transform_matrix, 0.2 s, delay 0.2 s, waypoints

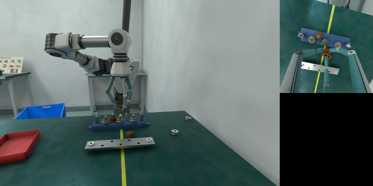R 673 -182 103, -1 1 -100, 53 85 0, 25, tips 0 -19 199, 15 9 199, -17 11 199. Base. Camera 1295 -349 329, -90 37 -24, 38 93 0
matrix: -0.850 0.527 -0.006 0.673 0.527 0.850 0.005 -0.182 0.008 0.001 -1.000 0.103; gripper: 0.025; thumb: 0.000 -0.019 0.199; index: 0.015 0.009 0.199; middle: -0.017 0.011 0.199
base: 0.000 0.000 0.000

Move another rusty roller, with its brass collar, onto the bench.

matrix: -0.963 0.269 -0.006 0.723 0.269 0.963 0.000 -0.222 0.005 -0.002 -1.000 0.033; gripper: 0.011; thumb: 0.000 -0.009 0.196; index: 0.003 0.002 0.195; middle: -0.004 0.002 0.195
